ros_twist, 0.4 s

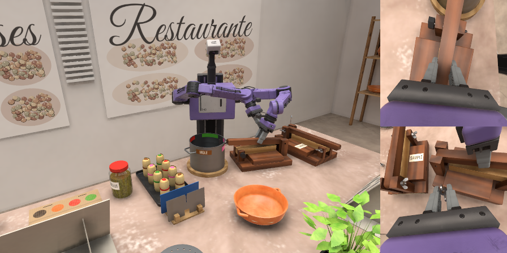R 426 281 174, 54 40 -74, 60 -80 0, 18. L 577 228 136, 9 -43 -90, -98 -22 1, 30. Base. Camera 1898 -143 752, -93 -1 -37, 0 100 -3

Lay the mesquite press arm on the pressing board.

right_twist: {linear: {x: 0.000, y: 0.000, z: 0.000}, angular: {x: 0.00, y: 0.00, z: 0.00}}
right_gripper: {position: 0.000}
left_twist: {linear: {x: 0.001, y: -0.003, z: -0.022}, angular: {x: 0.15, y: 0.01, z: 0.00}}
left_gripper: {position: 0.000}
cmd_vel: {linear: {x: 0.000, y: 0.000}, angular: {z: 0.000}}
